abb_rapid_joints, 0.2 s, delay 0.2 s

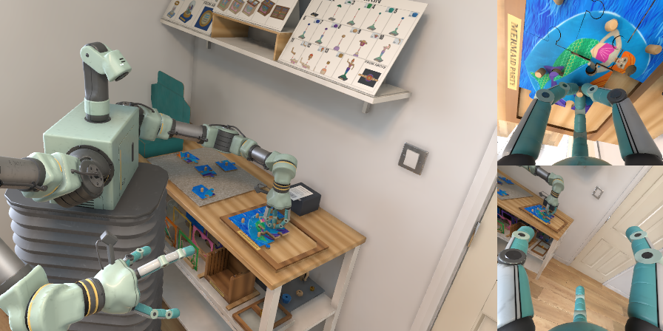R joints 29 129 -73 117 15 72 114, 304 -437 1144, 69 70 -19, 71 -70 2, 142, tips 0 -82 147, 71 41 147, -71 41 147. L joints 74 27 -76 74 -143 112 100, 587 178 867, 0 0 -100, -2 100 0, 7, tips 0 11 147, 10 -6 147, -10 -6 146. Torso joints 368. Base. Camera 401 -1065 1710, 5 89 -44, 99 1 12
T_ROB_R: MoveAbsJ [29.4,129.1,-73.2,116.8,14.6,72.4,113.6], vmax, fine, tool0;
T_ROB_R: g_MoveTo 142.1;
T_ROB_R: Set_thumb [0.0,-81.8,146.7];
T_ROB_R: Set_index [70.7,40.8,146.7];
T_ROB_R: Set_middle [-70.7,40.8,146.7];
T_ROB_L: MoveAbsJ [73.6,27.0,-76.0,74.4,-142.5,112.1,99.8], vmax, fine, tool0;
T_ROB_L: g_MoveTo 7.0;
T_ROB_L: Set_thumb [0.0,11.1,146.6];
T_ROB_L: Set_index [9.9,-5.7,146.7];
T_ROB_L: Set_middle [-10.4,-5.9,146.2];
Set_torso [367.7];
Set_base [0.0,0.0,0.0];

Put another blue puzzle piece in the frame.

T_ROB_R: MoveAbsJ [29.4,129.1,-73.2,116.9,14.7,72.4,113.6], vmax, fine, tool0;
T_ROB_L: MoveAbsJ [73.6,25.1,-77.3,70.2,-142.1,112.5,98.0], vmax, fine, tool0;
T_ROB_L: g_MoveTo 0.0;
T_ROB_L: Set_thumb [0.0,3.5,143.2];
T_ROB_L: Set_index [-1.5,2.0,140.0];
T_ROB_L: Set_middle [-0.3,-1.0,141.0];
Set_base [0.1,-0.1,0.0];
